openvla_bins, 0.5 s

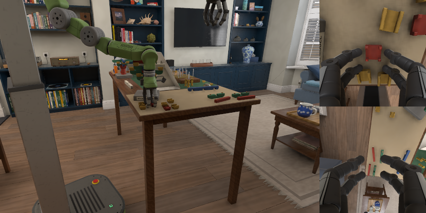R 266 -407 918, 1 95 33, -49 -28 83, 30, tips 18 -23 146, 18 23 146, -18 23 146, -18 -23 146. L -52 -17 1025, 1 94 33, 30 31 -90, 41, tips 18 29 147, 18 -29 147, -18 -28 147, -18 29 147. Base. Camera 1158, -1 -94 -33

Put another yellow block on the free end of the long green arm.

128 128 128 128 128 128 61 128 128 128 128 128 128 128 128 128 128 128 128 128 128 128 128 128 128 52 128 121 128 128 135 128 128 134 128 128 122 128 128 128 128
